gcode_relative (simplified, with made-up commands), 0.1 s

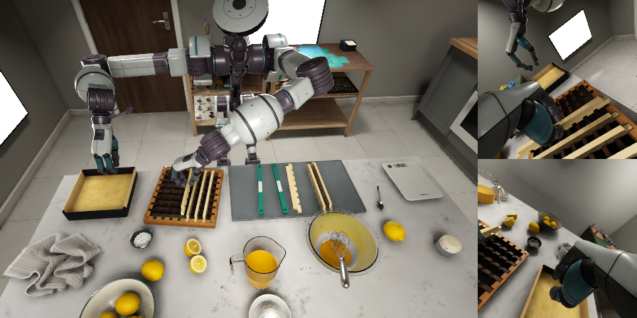R 649 -539 178, 0 -1 -100, 99 -14 0, 15, tips 21 40 153, 30 75 154, 6 76 155. L 685 -267 98, 2 -5 -100, 17 98 -5, 5, tips 21 -46 152, 30 -71 154, 6 -71 154. Base. Camera 1414 -140 913, -71 8 -70, 10 99 0

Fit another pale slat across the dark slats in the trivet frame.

T1 G91 G1 X0.0 Y0.0 Z0.0 A0.0 B0.0 C0.0 S14.5
T2 G91 G1 X0.5 Y-4.1 Z-7.1 A0.0 B0.3 C-0.5 S0.0
